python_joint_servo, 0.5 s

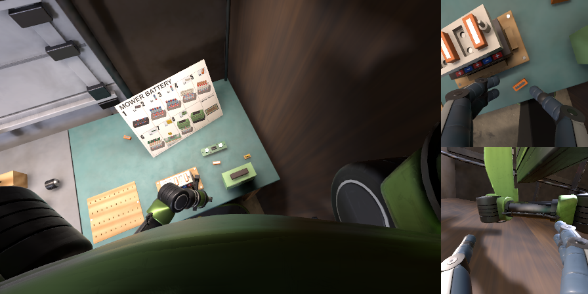R joints 0 -60 99 2 109 0, -2 -227 1275, -13 -2 99, -99 3 -13, 126, tips 0 -75 146, 12 74 147, -12 74 147. L joints -41 -37 121 27 -64 107, 213 82 932, 18 10 -98, -21 -97 -14, 49, tips 0 34 145, 12 -32 147, -12 -33 147. Torso joints 814. Base. Head -7 68. Camera 85 -7 1794, 37 -4 -93, -12 -99 0
right.servo_j([0.000, -1.046, 1.721, 0.032, 1.901, 0.004])
right.gripper.move(0.126)
right.move_thumb(0.000, -0.075, 0.146)
right.move_index(0.012, 0.074, 0.147)
right.move_middle(-0.012, 0.074, 0.147)
left.servo_j([-0.710, -0.639, 2.108, 0.477, -1.117, 1.867])
left.gripper.move(0.049)
left.move_thumb(0.000, 0.034, 0.145)
left.move_index(0.012, -0.032, 0.147)
left.move_middle(-0.012, -0.033, 0.147)
torso.move(0.814)
base.move(0.000, 0.000, 0.000)
head.move(-0.120, 1.191)

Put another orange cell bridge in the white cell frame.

left.servo_j([-0.662, -0.643, 2.083, 0.490, -0.995, 2.120])
left.gripper.move(0.050)
left.move_thumb(0.000, 0.035, 0.146)
left.move_index(0.012, -0.033, 0.147)
head.move(-0.121, 1.189)
